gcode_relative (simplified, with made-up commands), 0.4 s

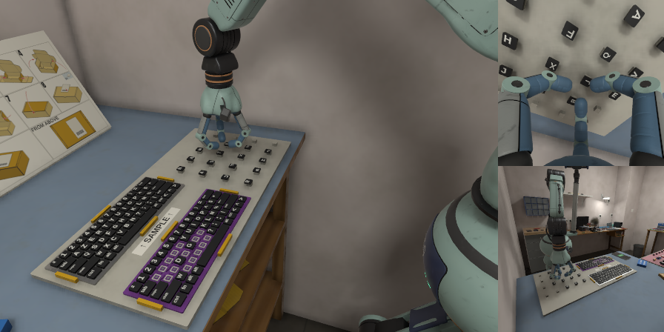R 506 -166 38, 0 1 -100, 100 1 0, 26, tips 0 -21 132, 18 11 133, -18 11 133. Base. Camera 180 513 435, 31 -80 -52, -94 -35 -2

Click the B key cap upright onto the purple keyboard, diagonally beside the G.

G91 G1 X9.4 Y-38.3 Z-15.5 A0.0 B0.0 C0.0 S26.4
